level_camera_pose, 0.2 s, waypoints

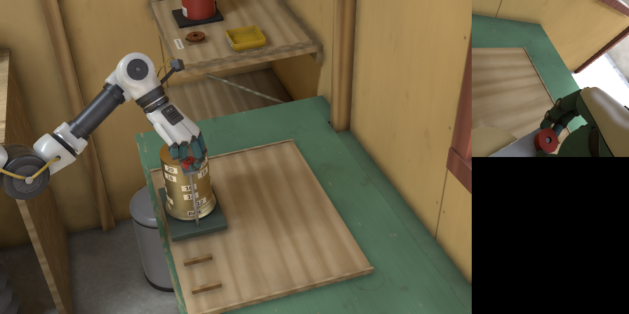R -159 795 1061, 0 100 1, 77 0 -64, 22, tips 14 28 124, 24 65 125, 6 66 125, -10 42 56, -22 42 51. Base. Camera 1820, -4 60 80, 100 7 0
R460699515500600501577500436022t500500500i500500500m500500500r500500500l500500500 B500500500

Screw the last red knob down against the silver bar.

R460699515500600500557500418020t500499500i500501500m500501500r500499501l500500502
